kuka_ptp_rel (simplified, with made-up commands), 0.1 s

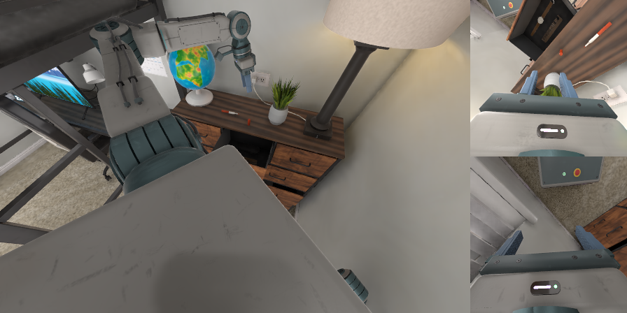R joints -14 -12 105 -12 -90 -3, 350 -168 821, 0 0 -100, 0 100 0, 110. L joints 2 92 102 101 -82 -5, 476 563 1259, 13 -17 -98, 30 95 -13, 44. Torso joints 940. Camera 92 64 1639, 31 48 -82, 84 -54 0

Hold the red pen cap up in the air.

R: PTP_REL {A1 -0.01, A2 0.03, A3 -0.20, A4 0.02, A5 0.21, A6 0.05}
L: PTP_REL {A1 -5.65, A2 2.16, A3 -1.23, A4 3.27, A5 7.60, A6 -6.34}
L: GRIP(40.5)
SET_torso({t1 1.4})
